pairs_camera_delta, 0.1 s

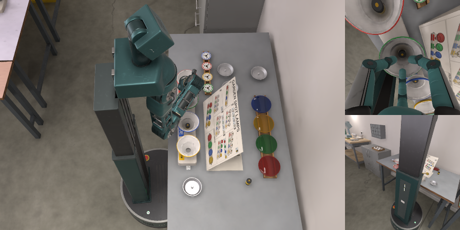R 82 -99 1852, 5 45 89, 58 71 -39, 31, tips 0 -23 152, 21 12 153, -20 12 153. Base. Camera 1741, -3 -47 -88

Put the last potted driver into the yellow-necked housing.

position x=+0 y=-6 z=-11 rotation rx=-0.2 ry=-0.1 rz=+0.1 grip=+1 thumb thumb_x=+0 thumb_y=+0 thumb_z=+0 index index_x=+0 index_y=+0 index_z=+0 middle middle_x=+0 middle_y=-1 middle_z=+0 | base forward=+0 left=+0 turn_left=+0.0
